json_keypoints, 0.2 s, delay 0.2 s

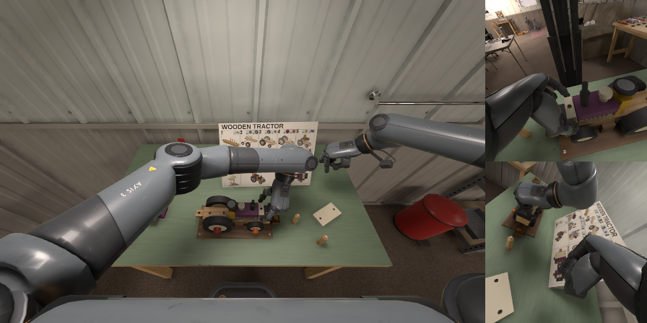R 523 -322 1013, 0 0 -100, 34 94 0, 0, tips 24 44 81, 23 47 124, 6 44 75, -13 40 67. L 392 -74 941, -1 43 -90, 99 13 5, 34, tips 17 -11 124, 27 -81 125, 6 -44 67, -13 -41 60. Base. Head 0 50. Camera 127 0 1527, 64 0 -77, 0 -100 0
{"right": {"points": [522.2, -322.7, 1133.3, 519.2, -331.8, 1013.3, 526.1, -313.0, 1013.4], "thumb": [23.8, 44.2, 80.6], "index": [23.5, 47.3, 123.9], "middle": [5.6, 43.7, 75.0], "ring": [-13.1, 40.3, 66.9]}, "left": {"points": [393.5, -126.3, 1048.7, 419.2, -70.6, 942.1, 365.4, -77.9, 939.1], "thumb": [17.0, -11.4, 123.7], "index": [26.7, -81.1, 125.0], "middle": [5.6, -43.7, 67.2], "ring": [-13.4, -41.4, 59.6]}, "base": [0.0, 0.0, 0.000], "head": [0.002, 0.873]}

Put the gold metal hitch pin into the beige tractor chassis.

{"right": {"points": [522.1, -322.4, 1133.3, 519.1, -331.5, 1013.3, 526.0, -312.7, 1013.3], "thumb": [23.6, 43.7, 80.0], "index": [23.5, 46.6, 123.6], "middle": [5.6, 44.1, 75.3], "ring": [-13.0, 39.6, 67.1]}, "left": {"points": [394.1, -126.7, 1073.9, 419.9, -71.0, 967.3, 365.8, -78.3, 964.3], "thumb": [17.1, -11.2, 123.7], "index": [26.5, -80.7, 124.9], "middle": [5.6, -44.2, 74.7], "ring": [-13.2, -40.6, 66.2]}, "base": [0.1, 0.0, 0.000], "head": [0.002, 0.874]}
